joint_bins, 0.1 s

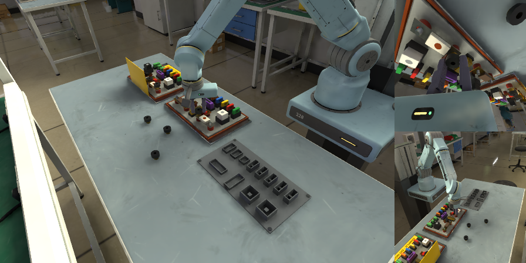R joints 21 40 -9 102 -2 45 76, 518 -241 68, 0 0 -100, 83 -56 0, 25. Torso joints 490. Base. Camera 871 320 533, -41 -64 -65, -81 58 -6

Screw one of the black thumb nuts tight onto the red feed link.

120 129 116 129 140 129 158 0 128 128 128 128
